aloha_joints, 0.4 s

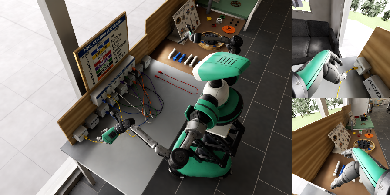R joints 149 86 -111 133 -128 103 -42, 494 -399 263, 70 1 -71, 0 -100 0, 96, tips 15 -12 123, 21 106 124, 4 106 125, -13 107 122, -28 104 102. L joints 129 97 -108 106 -138 67 -58, 551 591 173, 71 -2 -70, -1 -100 2, 13, tips 15 -27 124, 15 -67 125, 7 -44 74, -10 -40 66, -21 -39 59. Torso joints 160. Base. Camera -14 975 1353, 32 -52 -79, -85 -53 0
[2.258, 1.689, -1.887, 1.846, -2.401, 1.174, -1.020, 0.13, 0.015, -0.027, 0.124, 0.015, -0.067, 0.125, 0.007, -0.044, 0.074, -0.010, -0.040, 0.066, -0.021, -0.039, 0.059, 2.603, 1.508, -1.940, 2.313, -2.239, 1.795, -0.727, 1.00, 0.015, -0.012, 0.123, 0.021, 0.106, 0.124, 0.004, 0.106, 0.125, -0.013, 0.107, 0.122, -0.028, 0.104, 0.102, 0.160, 0.000, 0.000, 0.000]

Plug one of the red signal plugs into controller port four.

[2.350, 1.686, -1.831, 2.084, -2.365, 1.448, -0.957, 0.13, 0.015, -0.028, 0.124, 0.015, -0.066, 0.125, 0.007, -0.044, 0.074, -0.010, -0.040, 0.065, -0.021, -0.040, 0.058, 2.602, 1.507, -1.941, 2.312, -2.240, 1.793, -0.726, 1.00, 0.015, -0.012, 0.123, 0.021, 0.106, 0.124, 0.004, 0.106, 0.125, -0.013, 0.107, 0.122, -0.028, 0.104, 0.102, 0.160, 0.000, 0.000, 0.000]
